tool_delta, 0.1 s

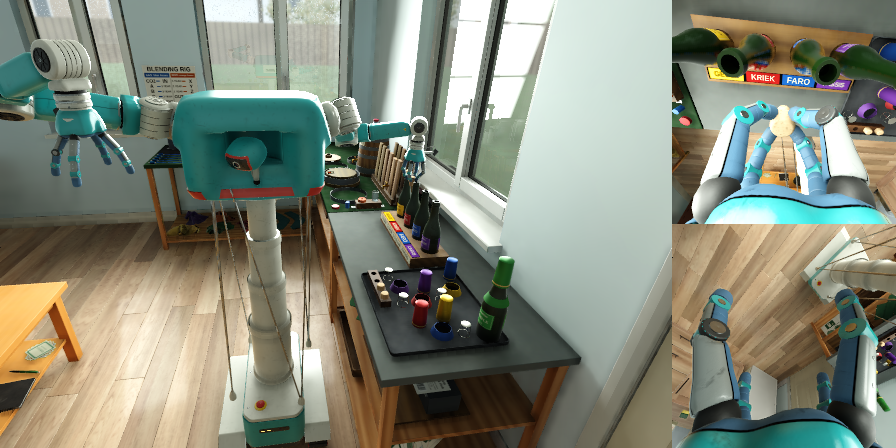R -511 245 744, 0 100 0, 99 0 14, 126, tips 0 -73 123, 72 0 123, 0 72 123, -72 0 123. L 327 490 1450, -2 100 1, 85 2 -52, 21, tips 0 16 122, 18 0 123, 0 -19 123, -17 0 122. Base. Camera 793, 1 44 90, 100 -2 0

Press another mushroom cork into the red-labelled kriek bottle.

R500500500500500500500t500500500i500500500m500500500r500500500 L545496477500500500485t500477485i466500476m500533477r532500477
